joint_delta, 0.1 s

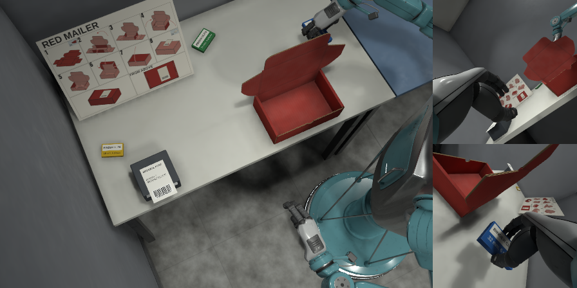R joints 20 45 0 108 64 -80 -41, 479 -343 903, 15 -12 -98, 60 80 0, 50, tips 15 13 124, 21 78 125, 4 78 125. L joints -35 16 28 130 113 -45 -82, 335 259 930, 64 -45 -62, -51 36 -79, 40, tips 15 -19 124, 21 -74 125, 5 -74 125. Torso joints 301. Base. Camera 428 557 2122, 14 -31 -94, -91 -42 0

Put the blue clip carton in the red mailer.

R506497494496499499499485t501522496i499487498m500491498 L501500499500499501500499t500500500i500500500m500500500 B501501497
